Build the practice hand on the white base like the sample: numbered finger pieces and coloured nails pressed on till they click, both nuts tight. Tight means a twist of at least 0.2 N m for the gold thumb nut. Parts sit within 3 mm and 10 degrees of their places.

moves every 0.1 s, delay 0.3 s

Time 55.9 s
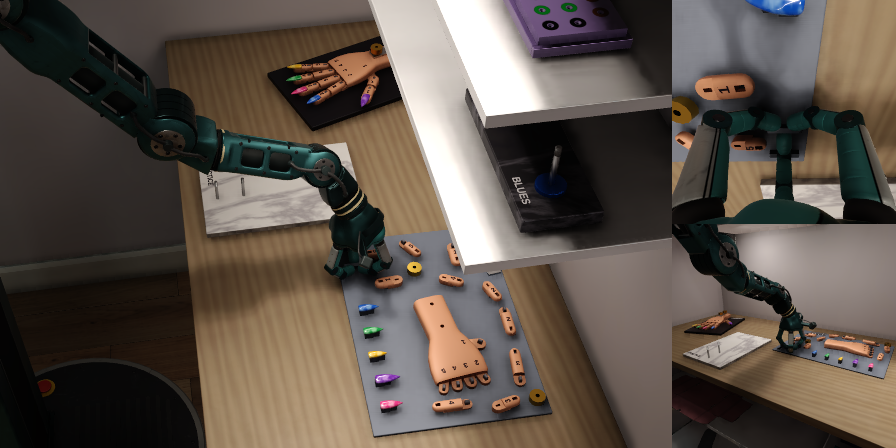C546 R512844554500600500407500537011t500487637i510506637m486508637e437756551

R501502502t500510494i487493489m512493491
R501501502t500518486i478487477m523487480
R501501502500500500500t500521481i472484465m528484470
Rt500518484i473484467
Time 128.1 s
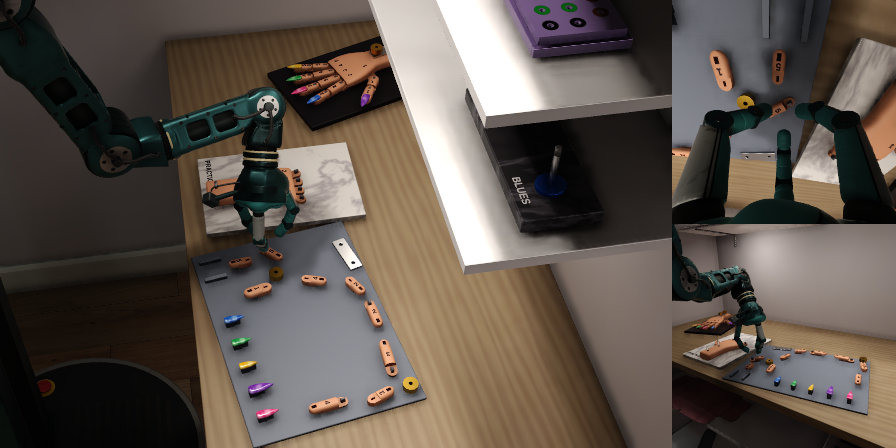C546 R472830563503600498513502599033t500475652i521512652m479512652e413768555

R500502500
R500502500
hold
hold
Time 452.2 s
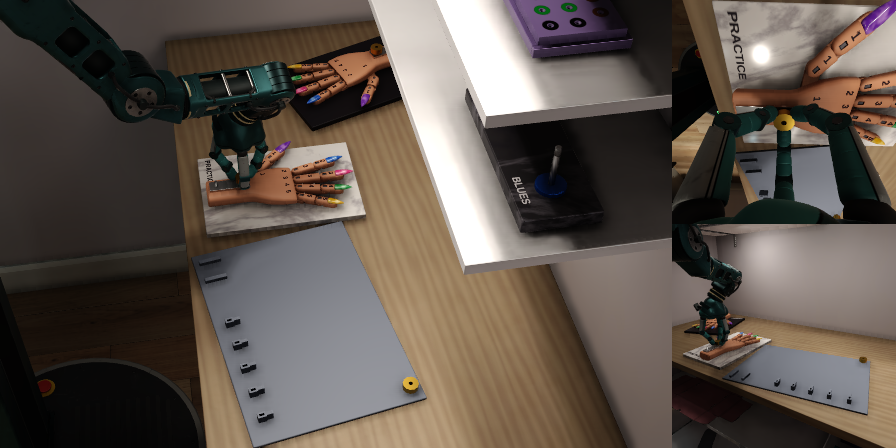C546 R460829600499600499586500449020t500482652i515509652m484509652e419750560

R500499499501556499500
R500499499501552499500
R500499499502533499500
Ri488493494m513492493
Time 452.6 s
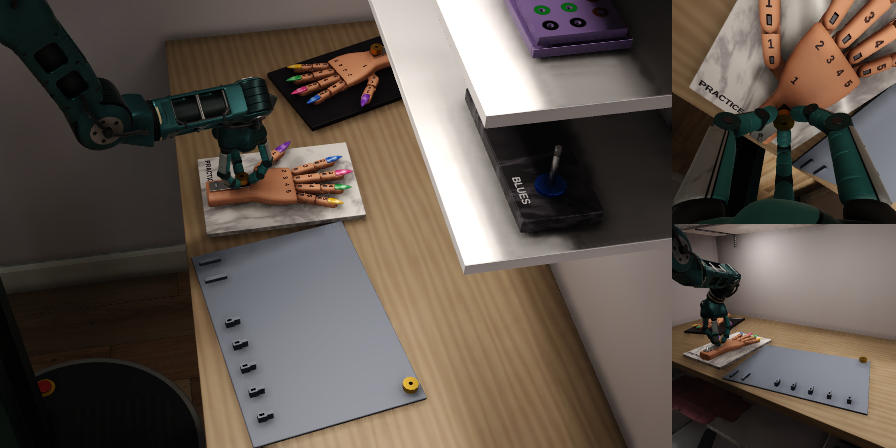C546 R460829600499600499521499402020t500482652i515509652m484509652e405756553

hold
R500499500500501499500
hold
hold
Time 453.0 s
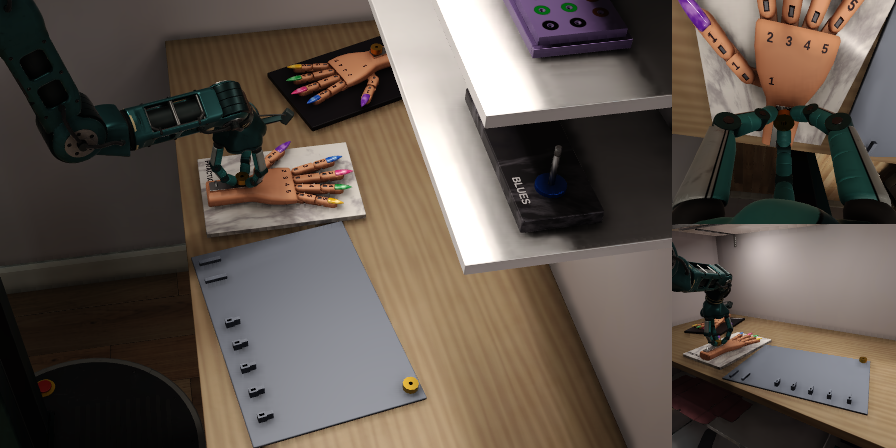C546 R460829600499600501482500402020t500482652i515509652m484509652e401757551

R500499500500499499500t500508496i491494495m510493494
R500499500500494500500t500503499i497498499m503498499
R500499499500476500500t500499500i501500500m499500500
R500500499500457500500t500499500m499501500
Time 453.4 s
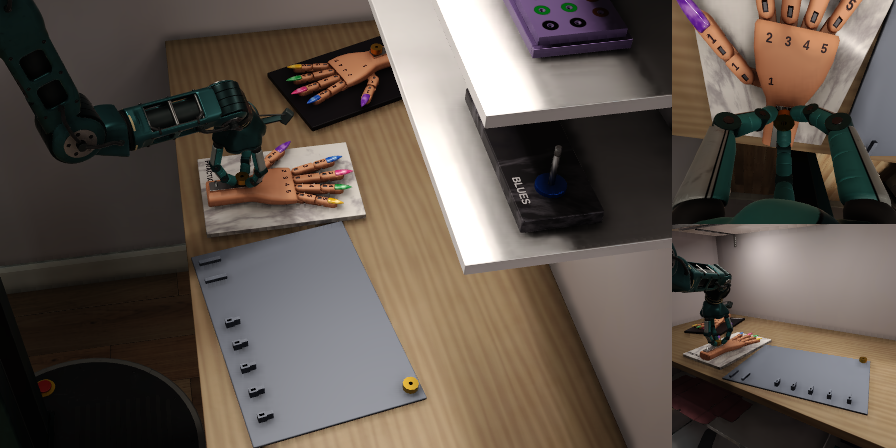C546 R460829600500600500482500402020t500483652i515509652m484509652e400757551

R500500500500448500500t500499500i502501500m498501500
R500500500500446501500t500499500i502501500m498501500
R501500500500446501500t500495500i505503500m496502500
R501499500500446500500t500495499
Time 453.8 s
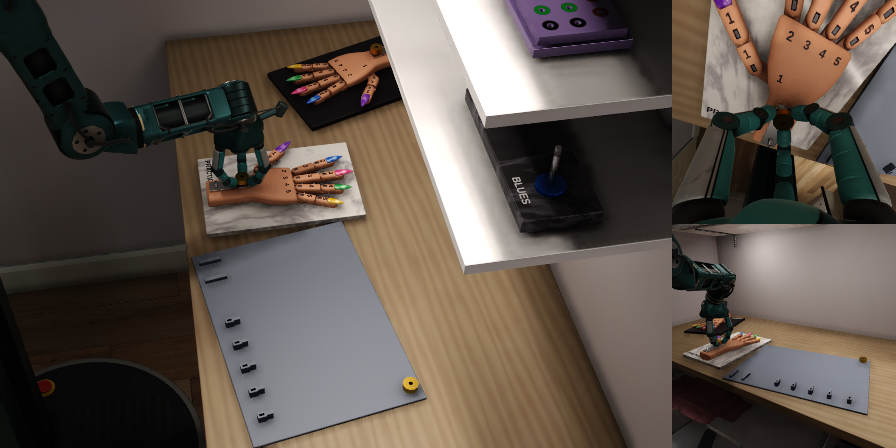C546 R460829600500600500517500401023t500480653i516509653m482510652e405756553

R500499501500446500500i503502500m498501500
R500499501500446501500
R500499501500445501500
R500500501500446500500
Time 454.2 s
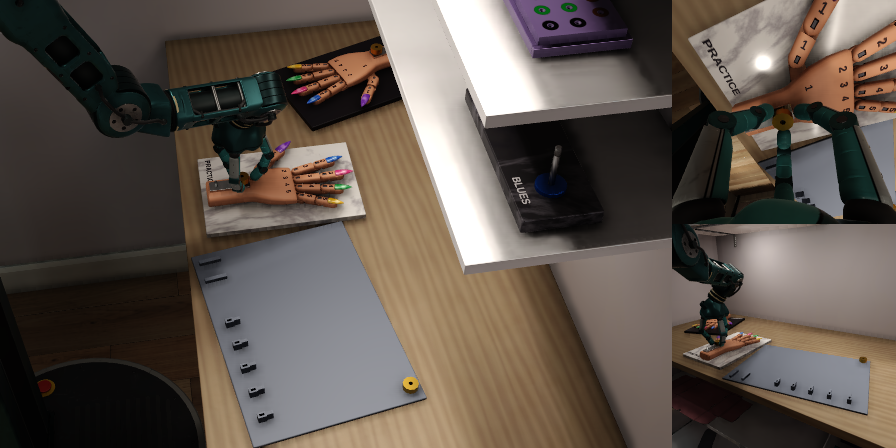C546 R460829599501600500588500453033t500475653i521512653m479512652e422749563

R500500501500446500500
R500499500500446500500
R499499500499446500500
R499500500499446500500
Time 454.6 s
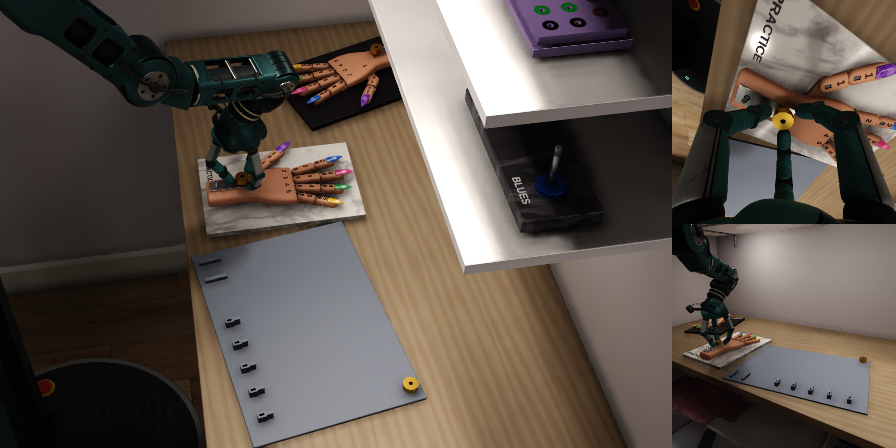C546 R460829600500600500595500532034t500475652i521512653m479512652e428742572

R500500500500446500500
R500500500500446500500
R499500500500446499500
R499500500500446499500
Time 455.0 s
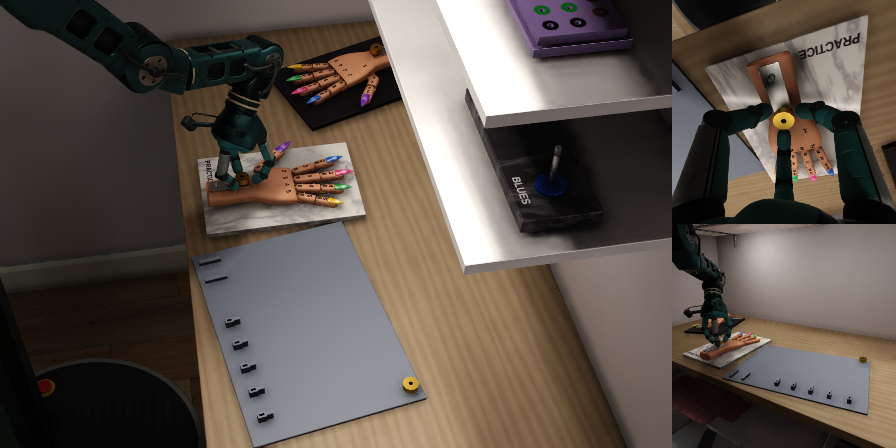C546 R460829600500600500541500591034t500475652i521512653m479512652e422744575

R499500499500446500500
R500500499500446500500
R500501499500446500500
R499500500500446500500
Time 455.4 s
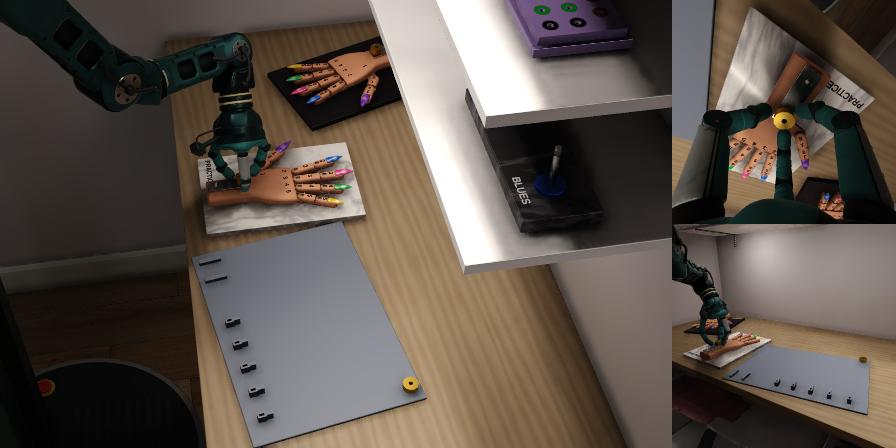C546 R460829600500600500462500592034t500475652i521512653m479512652e409751568

R499500500500446499500
R500500499501447499500
R500500499501451500500
R500500499500455500500
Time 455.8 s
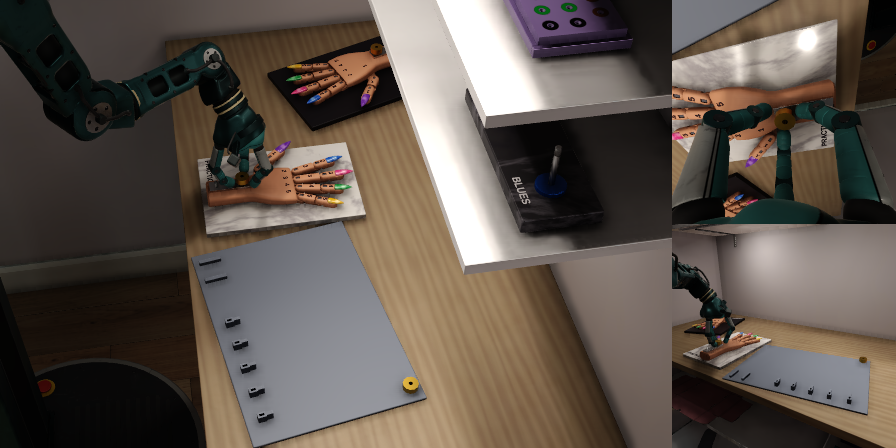C546 R460829600500600500406500535034t500475652i521512653m479512652e399756557

R500501500500466500500t500504500i495497500m504497500
R501501500500482499500
R501500500500504500500t500504500m504497500
R499500499500526501500t500504501i495497500m505497500
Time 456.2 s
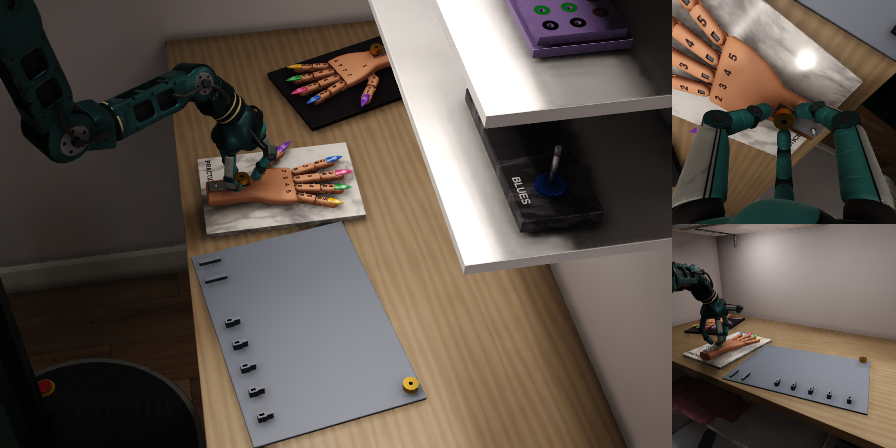C546 R460829600500600500406500466034t500475652i521512653m479512652e395758550

R500500500500540500500t500504501i495497500m501500500
R500500500500548499500t500499500
R500500501500553499500t500504498i495497497m506497497
R501500502500555500500t500507496i490494494m512493495
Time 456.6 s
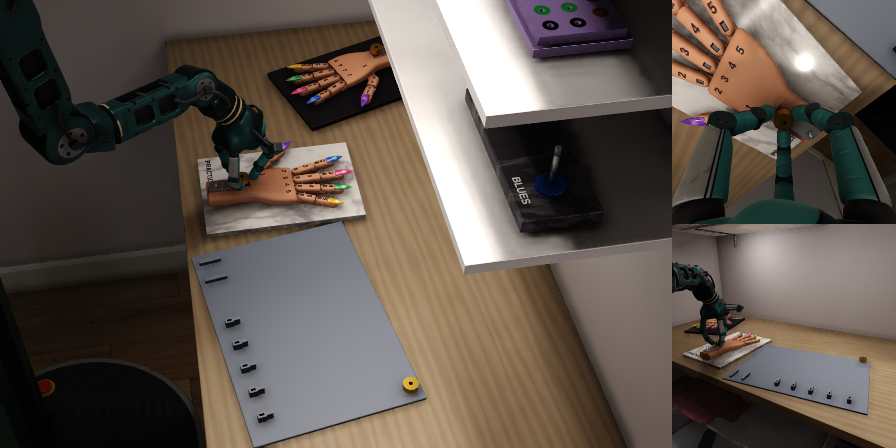C546 R459829600499600500402499482023t500480653i516509653m483510653e396757552

R502499502500555500500t500511495i486492491m516491492
R502499501499555500500
R502499501499555500500i486492492
R502498500500555501500
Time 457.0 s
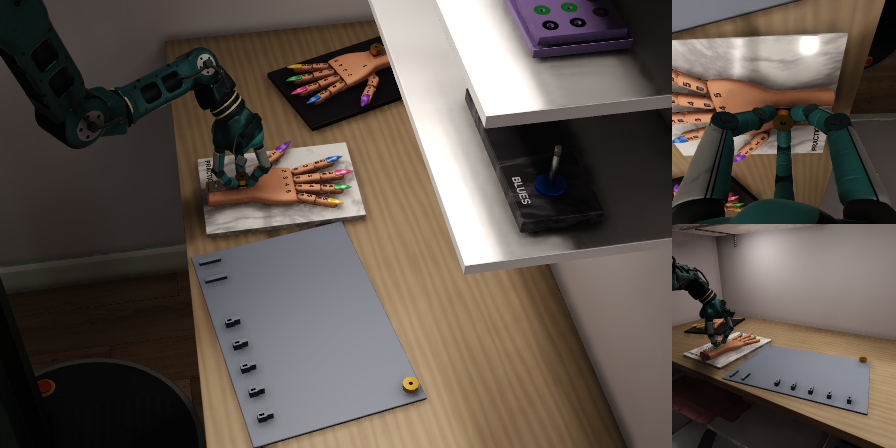C546 R459829600500600501412500548021t500481652i515509653m483510653e401755560

R502498500500556501500
R502499500500555501500
R502498499500555501500
R501498499500555501500
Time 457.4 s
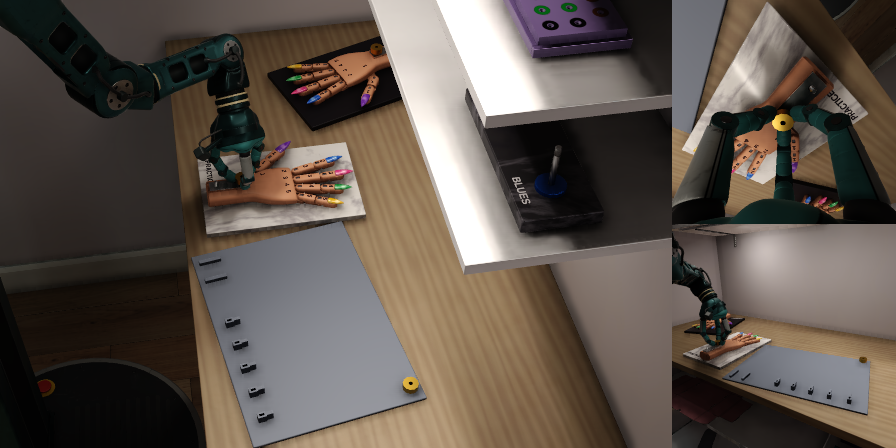C546 R459829600501600500485500599020t500481652i515509652m484509652e416748573

R501498499500555501500
R501498499500555501500
R501498499501556500500
R501498499501556500500
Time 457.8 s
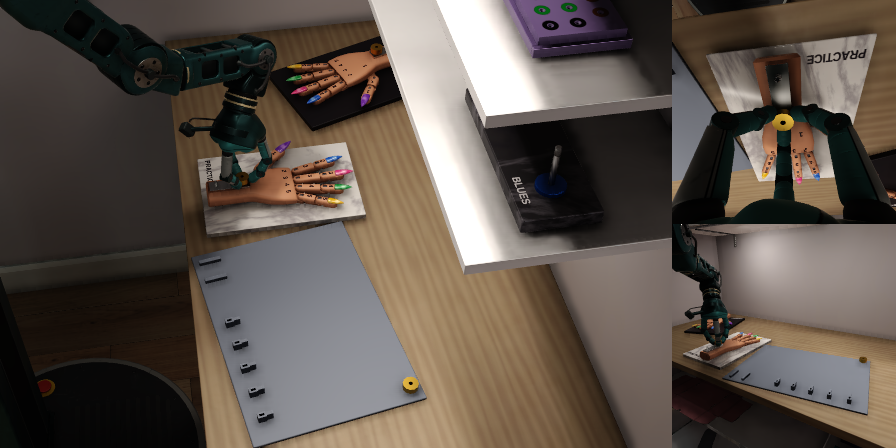C546 R460829600501600500554500584020t500481652i515509652m484509652e424743576

R500499499501555501500
R500499499501555501500
R500498499501555500500
R500498499501555500500
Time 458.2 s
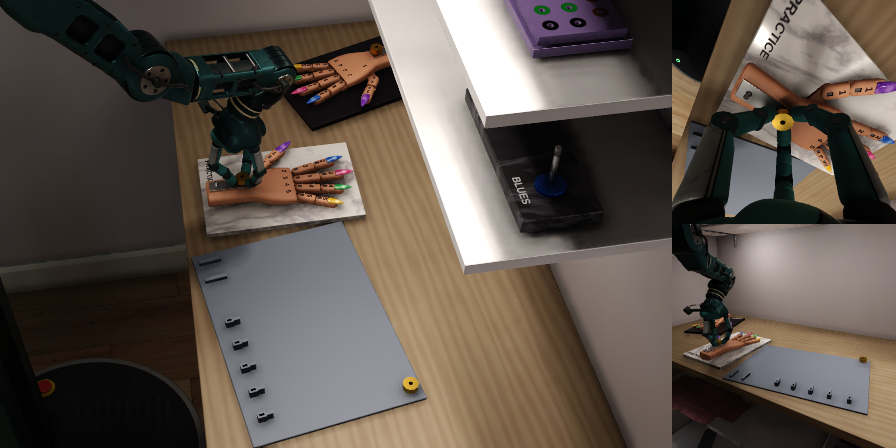C546 R460829600501600499598500518020t500481652i515509652m485509652e427744570

R500499500501556499500i488492493m513493493
R499499500501556499500
R499498500502555499500
R500498500502555499500i488492493
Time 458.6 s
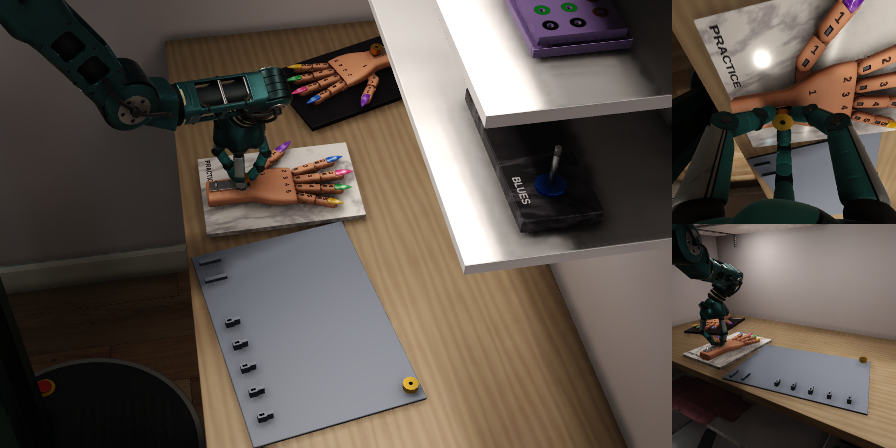C546 R460829600499600499574500432020t500481652i514508652m485509652e416752558

R500498501501552499500i488492493
R500498501501532499500i488492493
R500498501501512499500i488491493
Ri488491493
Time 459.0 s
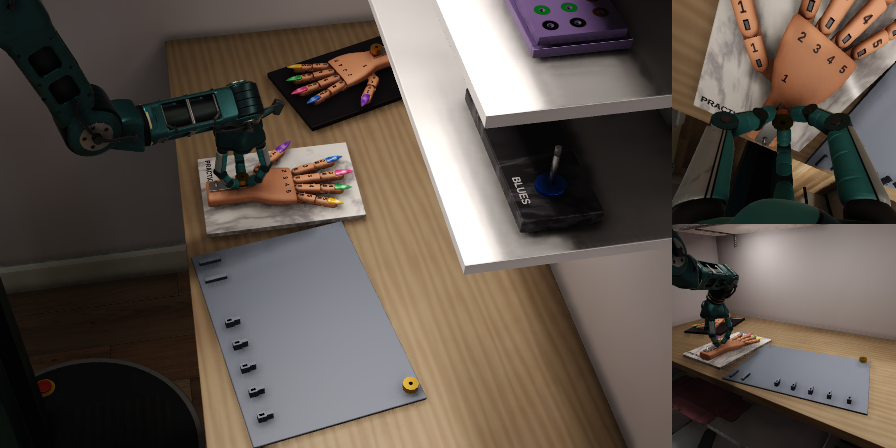C546 R460829599499600499501499400020t500481652i514508652m485509652e402756552

Rt500507497i493494496m509495495
Rt500505498i495495497m507496497
R500498501501499500500t500502499i498498499m503499499
R500498501501494500500t500499500i500500499m500500499
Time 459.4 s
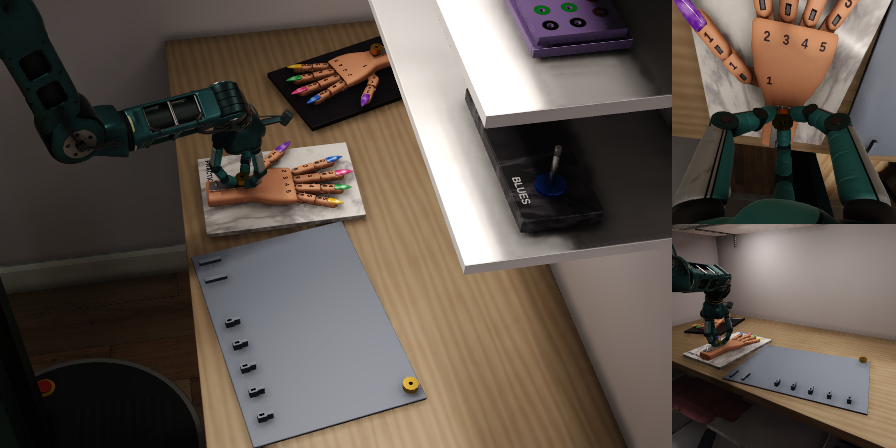C546 R460829599500600500481500402020t500481652i515508652m484509652e400757551

R500499501500476500500t500499500i501500500m499500500
R501500501499456500500t500498500m499501500
R501501500500447500500t500497500i501501500m498501500
R500500500500446500500t500496500i503502500m497502500
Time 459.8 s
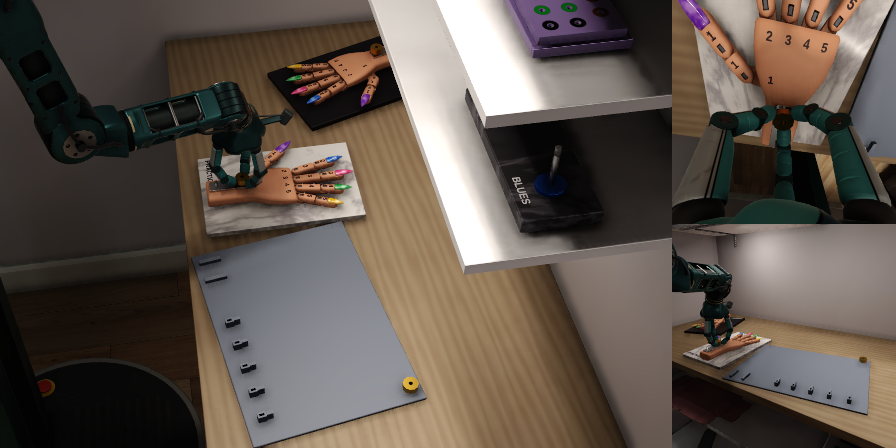C546 R460829599500600501485501401022t500480652i516509653m483510653e401757551

R500500500500446501500m497502500
R500500500500446501500t500499500m497502500
R500500500500446501500i502501500m498501500
R499500500499446500500
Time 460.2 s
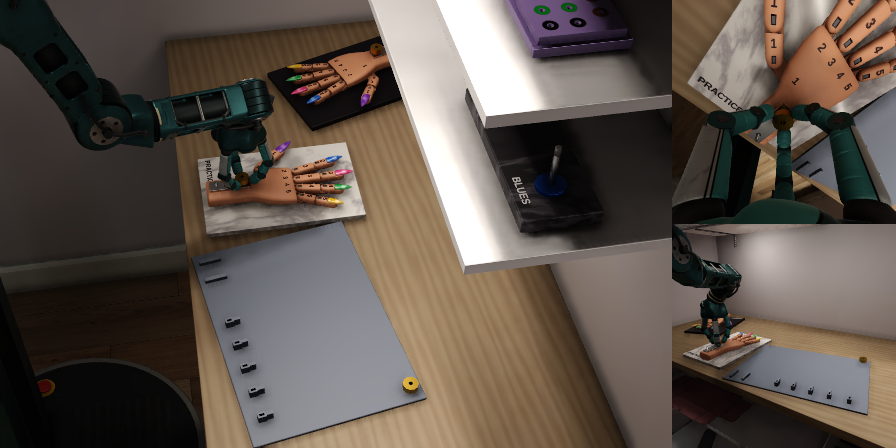C546 R460829600501600500554500416027t500477652i518510653m481511653e412753556

R500499500499446500500
R500499500500446500500i501501500
R500500501500446500500
R499500501500446500500
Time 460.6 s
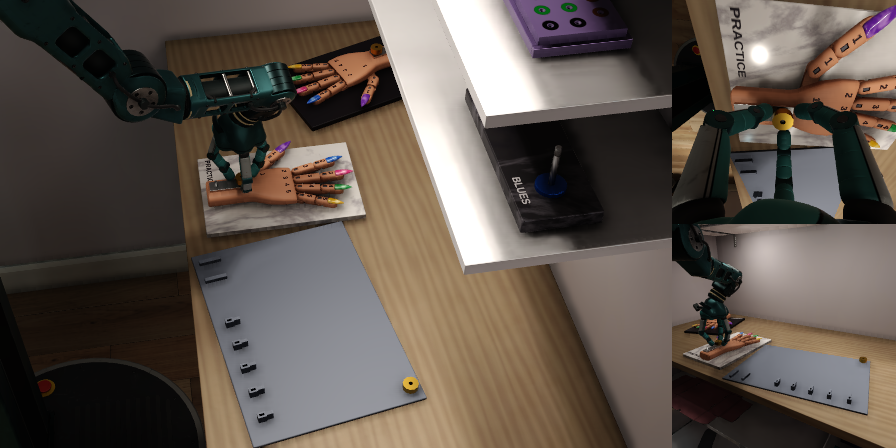C546 R460829600500600500600500492032t500476652i521512653m478513653e426745568

R499499500499446500500
R500500500499446500500
R500500501500446500500
R499500500500446500500
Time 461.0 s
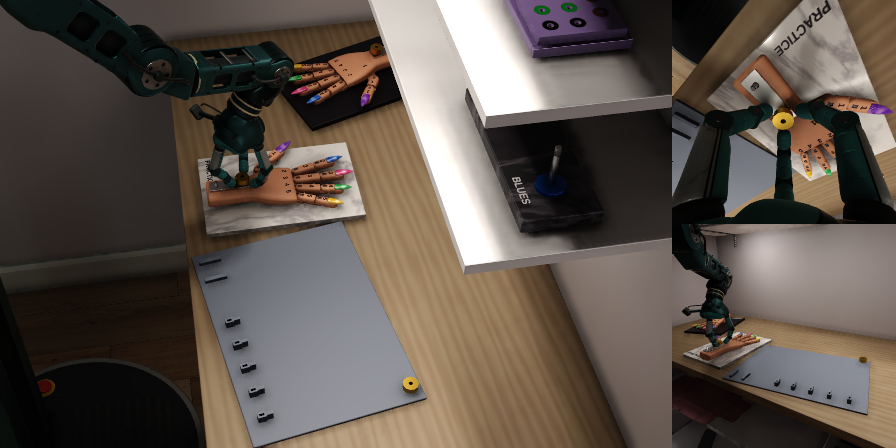C546 R460829600500600500581500559033t500476652i521512653m478513653e427742574

R499500499500446500500
R500500499500446500500
R500500500500446499500
R499500500500447499500
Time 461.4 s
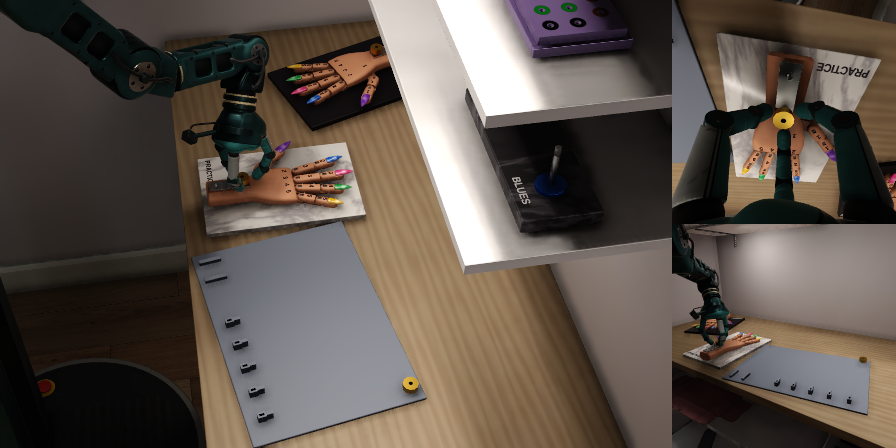C546 R460829600500600500502500600033t500476652i521512653m478513653e416748573

R499500499500446500500
R499500499500446500500
R500500499500446499500
R500500500500447500500
